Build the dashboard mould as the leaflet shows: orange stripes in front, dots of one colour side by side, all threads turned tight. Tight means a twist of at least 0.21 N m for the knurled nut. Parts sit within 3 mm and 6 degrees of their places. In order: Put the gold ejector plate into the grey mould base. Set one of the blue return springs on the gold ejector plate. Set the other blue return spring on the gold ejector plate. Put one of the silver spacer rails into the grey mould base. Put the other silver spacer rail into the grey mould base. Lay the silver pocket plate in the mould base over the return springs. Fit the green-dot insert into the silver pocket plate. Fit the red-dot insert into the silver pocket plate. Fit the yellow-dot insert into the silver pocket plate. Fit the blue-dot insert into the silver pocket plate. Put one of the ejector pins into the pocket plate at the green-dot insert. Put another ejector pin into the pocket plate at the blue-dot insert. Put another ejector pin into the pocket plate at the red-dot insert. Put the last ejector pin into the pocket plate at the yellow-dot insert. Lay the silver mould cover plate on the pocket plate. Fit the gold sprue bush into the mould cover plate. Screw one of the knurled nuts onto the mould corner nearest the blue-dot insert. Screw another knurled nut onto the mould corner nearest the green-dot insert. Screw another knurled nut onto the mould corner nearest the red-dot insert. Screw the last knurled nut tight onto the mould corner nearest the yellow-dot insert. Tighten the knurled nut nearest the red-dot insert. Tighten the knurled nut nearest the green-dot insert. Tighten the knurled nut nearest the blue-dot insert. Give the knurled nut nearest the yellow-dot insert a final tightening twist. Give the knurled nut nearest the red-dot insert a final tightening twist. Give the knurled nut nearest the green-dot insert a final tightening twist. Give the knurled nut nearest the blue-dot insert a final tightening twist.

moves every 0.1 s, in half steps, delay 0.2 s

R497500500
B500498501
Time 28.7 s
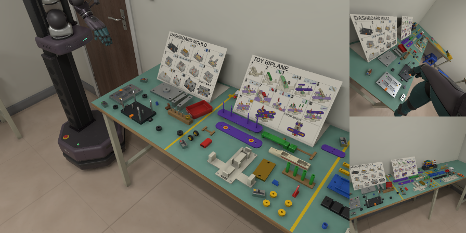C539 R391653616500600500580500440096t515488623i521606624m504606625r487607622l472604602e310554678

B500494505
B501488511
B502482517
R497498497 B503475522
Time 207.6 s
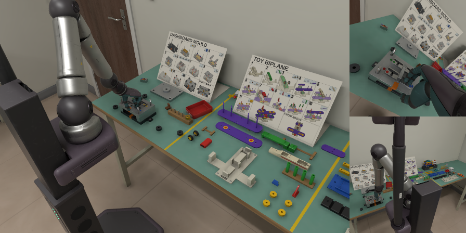C539 R431711540494600496571507571032t515523624i524570626m507570626r490540566l479539559e399574502

R510504507i500498499m500501500
R506512502i500497499m499499499
R501522498m499499499
R498532496i500499499m499500500
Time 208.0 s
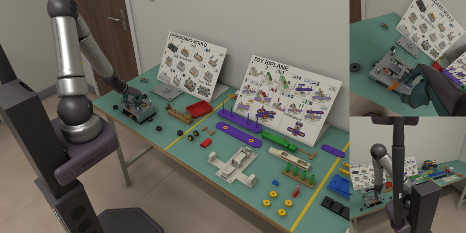C539 R432711540493599493570510570034t515523624i524572627m507573627r490540566l479539559e398573501

R498542493
R494530491m500502501
R494500488i501504502
R489486484i501506503m501506503
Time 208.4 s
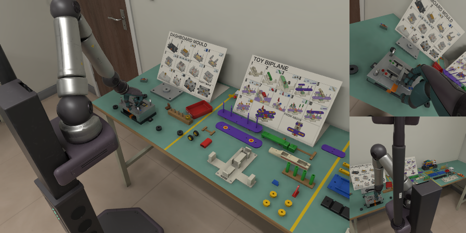C539 R433712542494600495571508570029t515523624i523566623m506567624r490540566l479539559e400575503

R487488480i501505503m501505503
R487500483
R492520487i500499500m500499500
R495532494
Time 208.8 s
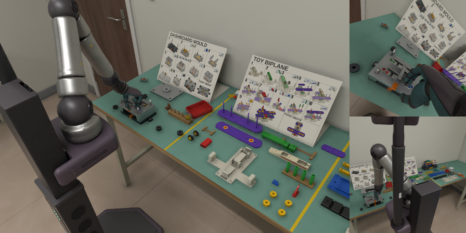C539 R431711540493600493570510571033t515524624i524571626m507572626r490540566l479539559e398574501

R495542494i500498499m499498499
R493544490m500499500
Rm500501501
Ri500503503
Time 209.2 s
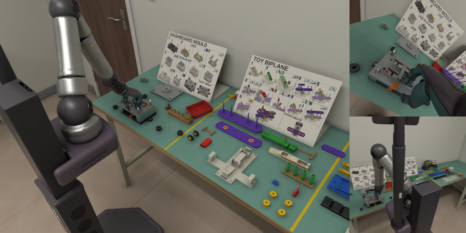C539 R432712540494600495571507570030t515523624i524568624m506568624r490540566l479539559e400574502

Ri500505503m500505503
Ri500506504
Ri501507504m501507504
R491532481t500494500i501515504m501514504
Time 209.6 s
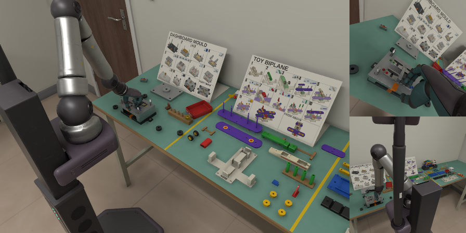C539 R432712541495600497571506570028t515524624i523566623m506566623r490540566l479539559e401575503

R499496474t500482500i501530502m501529503
R509456467t500479500i500538500m501538501
R524420468i500538497m501536499
R526400475i499511498m500515498
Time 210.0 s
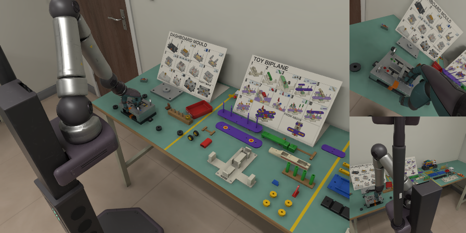C539 R431711539494600495570508571054t515512625i524580626m506581626r490540566l479539559e400574502

R517420480i500492501m500493500
Ri500487502m499487501
R501486496i500491501m499489501
Rm500495500
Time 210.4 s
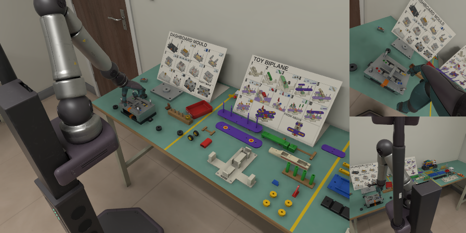C539 R435697535492599493570510571084t515501624i523599625m507600625r490540566l479539559e395565488

Ri500498500
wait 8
Ri500501500m500499500
Rt500497500i498504500m499486497
Rt500492500i495509500m498462481
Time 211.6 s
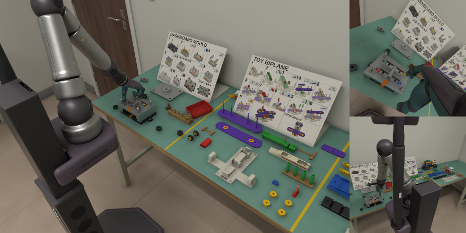C539 R435697535492599492570511570076t515501624i523592625m507593625r490540566l479539559e393565486

Rt500489499i493511499m499457463
Rt500490498i494508498m501470459
hold
Rm501497489
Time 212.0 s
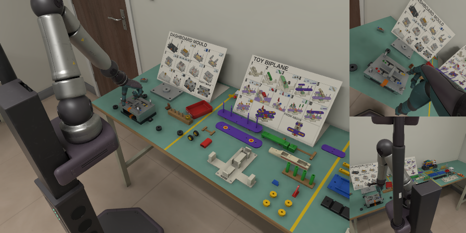C539 R435697535492599492570511570070t515492624i517604625m505550596r490540566l479539559e393565486

Rm500499494
Rm500500495
hold
hold
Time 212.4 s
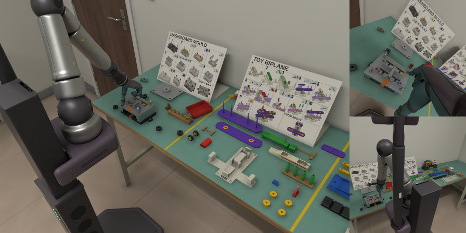C539 R435697535492599492570511570070t515488623i515601625m506544576r490540566l479539559e393565486

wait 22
R532502507501498498500t500516501i500489500
R567506517504498495500t500518498
R604512527508498493500t500516495i500490498
R622514533510498490500t501512488i500490487
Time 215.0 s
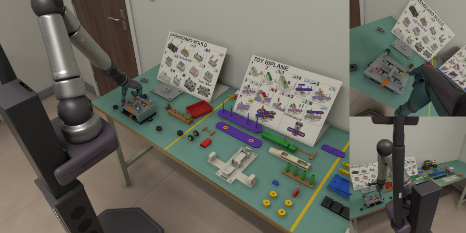C539 R435697535493599493570510571065t515491623i515599626m506544574r490540566l479539559e394565487

R633516536513498490500t501511486i501488483
R637520537513498490500t501512489i501490486
R635532535513498490500t501512494i501491494
R629548533513498490500t501512498i501490499
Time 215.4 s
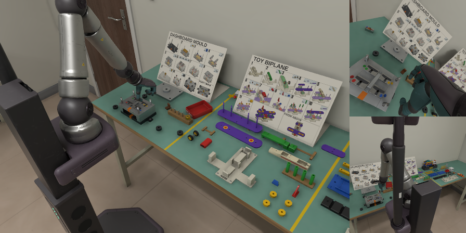C539 R454699541498600497569504572034t516513612i516580614m506544574r490540566l479539559e414567491

R601564525512498491500t501507499i501494499
R567572514510500493500t500502499i501496498m500500499r500500499l500500499
R534554505t499495500i500496500m500499500r499500500l501500500
R513530500t500499500i500496501
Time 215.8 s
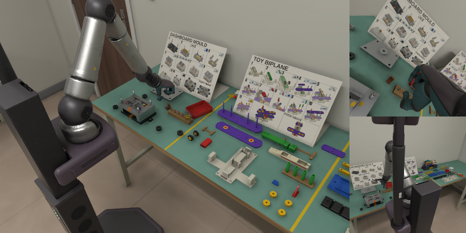C539 R476706547504600503568495573015t517527607i517569608m506544574r490540566l479539559e435576495

Rt500502500m500500501l500500501
R500502497501500498500i500498500
Rt500502499i500497498r501500500
Rt501510497i502489495m500500498r501501498l501501498
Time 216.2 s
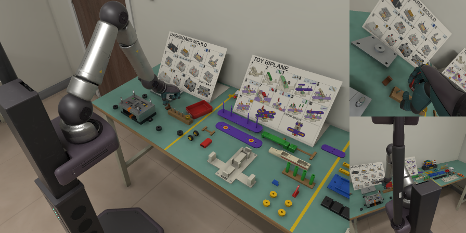C539 R480713548505600506568492573014t517526606i517565608m506543574r489540566l479539559e442582498

Rt500502499i500497499m500500499r500500499l501500500
R500498497t501509497i501493497m500500498r500500498l500500498
Rt500497502i499506503m500500501r500500501l500500501
hold
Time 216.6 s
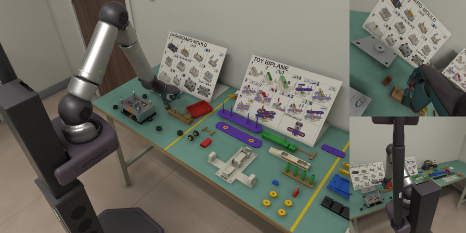C539 R480714548506600506568492573003t518533604i519558605m506543573r490540565l479539559e442582498

hold
hold
hold
hold
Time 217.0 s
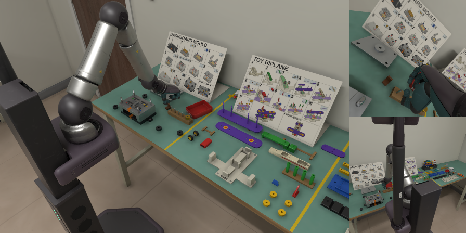C539 R480713548506600506568492573008t518531606i518564608m506543574r490540566l479539559e442582498

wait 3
R500518500
R500538500
R500552500
R500550500t500505500i500495500
R500540497
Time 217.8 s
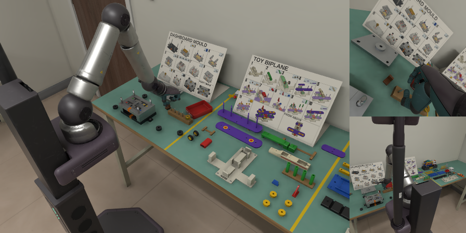C539 R480717548506600506568492573009t517530606i518564608m506543574r490540566l479539560e443584500

R500528497i501494500
R500516497t500502500i501494500
Ri501494500
Rt500501500i501494500
